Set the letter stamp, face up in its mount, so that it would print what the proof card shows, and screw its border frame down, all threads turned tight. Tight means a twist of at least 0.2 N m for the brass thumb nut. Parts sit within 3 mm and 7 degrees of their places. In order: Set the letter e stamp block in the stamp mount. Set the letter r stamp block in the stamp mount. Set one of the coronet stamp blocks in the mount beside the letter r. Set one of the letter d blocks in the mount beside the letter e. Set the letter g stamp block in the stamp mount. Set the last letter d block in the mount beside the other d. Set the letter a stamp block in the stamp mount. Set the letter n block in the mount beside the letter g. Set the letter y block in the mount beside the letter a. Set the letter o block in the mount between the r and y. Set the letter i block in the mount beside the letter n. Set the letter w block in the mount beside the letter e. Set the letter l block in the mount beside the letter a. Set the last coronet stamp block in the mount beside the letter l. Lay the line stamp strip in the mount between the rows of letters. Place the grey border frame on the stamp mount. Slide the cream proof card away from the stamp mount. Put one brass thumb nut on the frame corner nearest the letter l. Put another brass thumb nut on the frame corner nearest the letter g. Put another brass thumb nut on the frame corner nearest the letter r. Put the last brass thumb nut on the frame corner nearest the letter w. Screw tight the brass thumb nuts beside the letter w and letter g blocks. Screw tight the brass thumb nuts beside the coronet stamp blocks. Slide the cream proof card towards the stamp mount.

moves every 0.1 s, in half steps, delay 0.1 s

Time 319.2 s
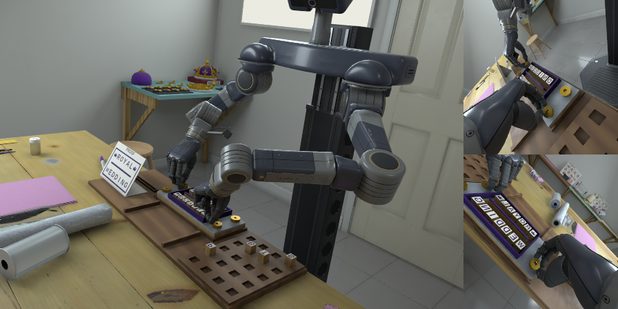C518 R474617529496600495444493417011t507534623i525566626m506554622r490543556l478542551e479587630 L502615473498600506538506408019t510468623i524434625m506434625r490459562l479461558e586565443

Rt505492501i499504499m500513502r500498503l500499501 L502492498t508514502i500498500r500500502l500500502
Rt508490501i499502499m500516503r500498506l501498505 L500494498t503503501r500500502
Rt509491502i499500500r500499505l500498504 Lt499497500r500500502
Rt505496501m500504501r500500503l501499506 Lt498495499
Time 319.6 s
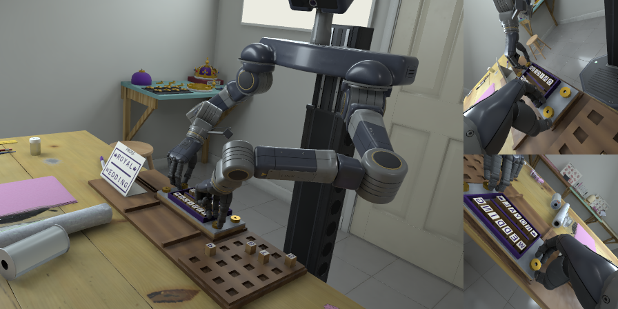C518 R474617529496600495444494417028t513526624i524569625m506568624r490541560l478540554e479587629 L502614472498600506538506408033t517479625i524432625m506432626r490459564l479461560e586565443

Rt503498501i500499500m500499501r500500502 Lr500501501
Rr500500502l501499504 Lr500501501
Rr500500502l500500502 Lt500499500
Rt502500500r500500502
